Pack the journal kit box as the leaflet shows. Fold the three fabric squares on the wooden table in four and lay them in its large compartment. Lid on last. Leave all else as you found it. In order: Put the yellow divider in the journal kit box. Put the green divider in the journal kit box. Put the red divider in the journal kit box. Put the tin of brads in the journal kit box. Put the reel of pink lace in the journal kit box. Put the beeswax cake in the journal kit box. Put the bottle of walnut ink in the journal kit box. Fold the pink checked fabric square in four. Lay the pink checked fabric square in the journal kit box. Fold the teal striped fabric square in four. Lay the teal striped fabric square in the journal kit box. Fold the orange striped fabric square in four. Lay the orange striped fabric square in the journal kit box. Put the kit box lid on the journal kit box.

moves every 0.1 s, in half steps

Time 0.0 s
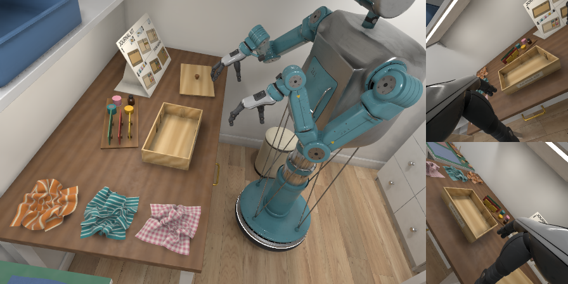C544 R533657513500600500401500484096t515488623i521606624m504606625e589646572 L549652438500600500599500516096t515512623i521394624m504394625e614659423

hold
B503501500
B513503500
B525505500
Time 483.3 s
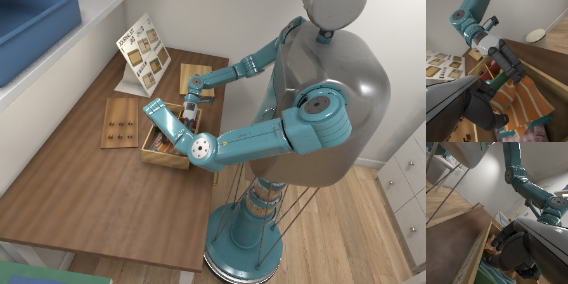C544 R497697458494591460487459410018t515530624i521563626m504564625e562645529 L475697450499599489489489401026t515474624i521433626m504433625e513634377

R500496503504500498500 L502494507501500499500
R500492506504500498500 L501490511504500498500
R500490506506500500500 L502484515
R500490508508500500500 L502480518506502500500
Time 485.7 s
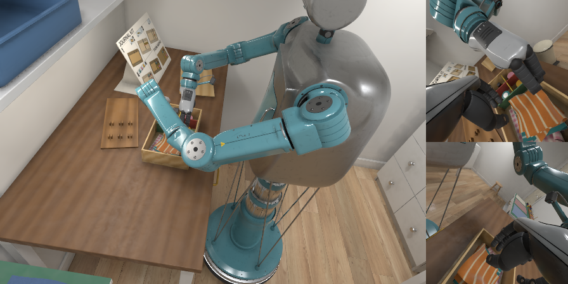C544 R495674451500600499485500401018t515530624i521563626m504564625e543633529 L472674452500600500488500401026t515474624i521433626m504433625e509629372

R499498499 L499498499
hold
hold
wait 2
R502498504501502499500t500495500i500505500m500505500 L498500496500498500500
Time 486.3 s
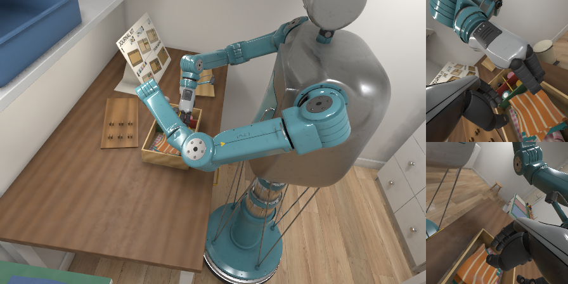C544 R495674451500600499485499401019t515530624i521563626m504564625e542633529 L472674451500600500488500401026t515474624i521433626m504433625e509629372

R504498514501506499500t500489500i500511500m500510500 L498498490500496500500
R506494527501512501500t500487500i500513500m500513500 L498496479500492500500
R509492538501518501500m500509500 L496494472500490500500e500500465
R511490550500524500500 L492494461500486500500
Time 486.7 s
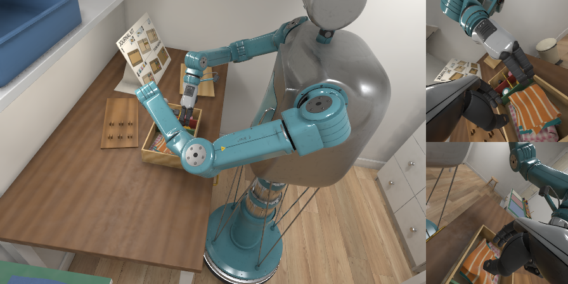C544 R496672458500600500475500403044t515517625i521576626m504577625e546632533 L471673447500600500494500400026t515474624i521433626m504433625e509629367

R513488560500528500500 L491492454500484500500
R515486567500530500500 L490490448500482500500
R515486570500532500500 L490490445500480500500
R513488572500532500500 L492492447500480500500
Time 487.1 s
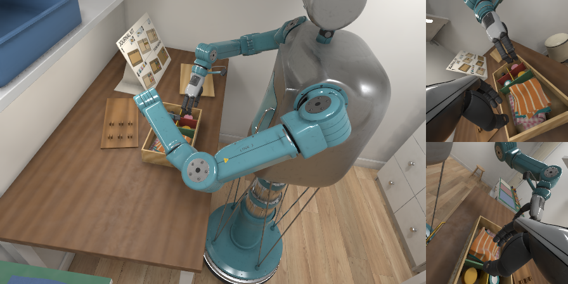C544 R499670472500600500453500412046t515516624i521577626m504577625e557628544 L469671435500600500509500400026t515474624i521433626m504433625e511630356

R511490575500532500500 L493492445500480500500
R507492579500532500500 L499494445499480499500
R500494584501532499500 L504498445499482499500
R496498588501532499500 L510500441500482500500
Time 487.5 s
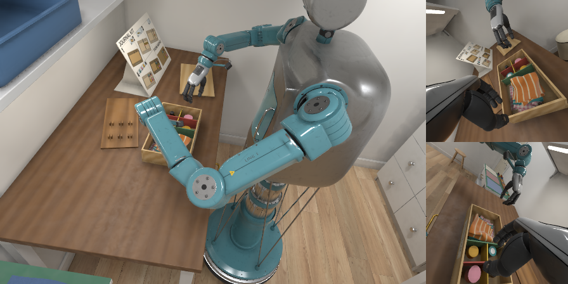C544 R500668490500600500434501425046t515516624i521577626m504577625e569619553 L469670424500600500523500403026t515474624i521433626m504433625e514631345

R493500591500532500500 L513502441500482500500
R492502592500532500500 L515502441500482500500
R491502594501532501500 L515502441500482500500
R491500594501532501500 L515504441499482499500
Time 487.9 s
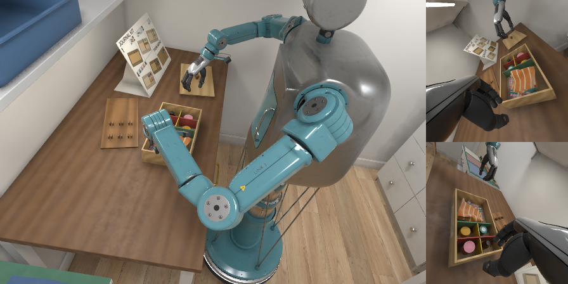C544 R499668510500600500418500443046t515516624i521577626m504577625e578609558 L472670411500600500536500407026t515474624i521433626m504433625e521632333

R491500594500532500500 L514502443499482499500
R491500594500532500500 L514502443500482500500
R492502592500532500500 L515502441500482500500
R492502592501532499500 L515504441500482500500
